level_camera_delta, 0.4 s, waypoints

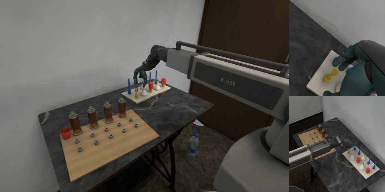R -25 359 815, -6 99 -9, -72 2 69, 51, tips 15 15 122, 24 80 123, 6 81 123, -8 31 78, -18 32 70. Base. Camera 499, 1 48 88, 100 -1 0

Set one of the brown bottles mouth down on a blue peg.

R458496423462494536499t500500500i500500500m500499500r500500499l500500501 B500500500
